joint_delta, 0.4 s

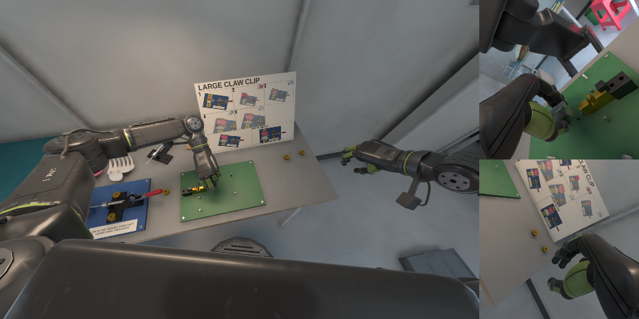R joints 55 97 -71 129 76 -29 -11, 390 -329 178, 28 -9 -96, 69 71 13, 23, tips 15 28 125, 24 66 125, 6 66 125, -10 40 66, -21 39 59. L joints 65 39 -89 85 122 -90 -124, 343 133 59, -17 -26 -95, 93 29 -24, 17, tips 15 -26 124, 24 -57 125, 6 -58 125, -10 -43 56, -22 -41 51. Torso joints 455. Base. Head 5 56. Camera 93 5 612, 55 5 -83, 9 -100 0

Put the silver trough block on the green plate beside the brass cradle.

R500500500501500500501499t500500500i500501500m500501500r500500499l500500500 L500516498528482516510485t501487497i499505498m500506497r500500500l500500500 B500500500
